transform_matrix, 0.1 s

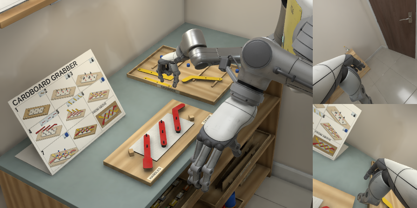R 500 -373 105, 2 4 -100, 81 -59 0, 28, tips 14 20 134, 16 81 135, 7 47 80, -11 43 71. L 325 507 480, 0 -1 -100, -64 -76 1, 104, tips 9 10 133, 25 -112 135, 6 -113 135, -11 -113 131. Base. Camera 345 1254 1159, 10 -81 -58, -99 -10 -4
right matrix: 0.589 0.808 0.024 0.500 0.807 -0.589 0.036 -0.373 0.043 -0.002 -0.999 0.105; gripper: 0.028; thumb: 0.014 0.020 0.134; index: 0.016 0.081 0.135; middle: 0.007 0.047 0.080; ring: -0.011 0.043 0.071
left matrix: 0.765 -0.644 -0.001 0.325 -0.644 -0.765 -0.006 0.507 0.003 0.005 -1.000 0.480; gripper: 0.104; thumb: 0.009 0.010 0.133; index: 0.025 -0.112 0.135; middle: 0.006 -0.113 0.135; ring: -0.011 -0.113 0.131
base: 0.000 0.000 0.000

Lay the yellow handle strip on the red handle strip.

right matrix: 0.720 0.694 0.025 0.508 0.693 -0.720 0.024 -0.400 0.035 0.000 -0.999 0.104; index: 0.017 0.081 0.135
